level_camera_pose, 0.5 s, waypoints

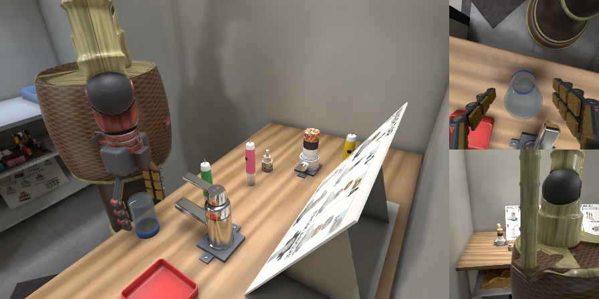R -219 409 485, 0 100 0, 36 0 93, 100. Base. Camera 477, -3 48 88, 100 6 0
R445602371500600500536500593100 B500500500

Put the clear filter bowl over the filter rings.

R445602371500600501536500593060
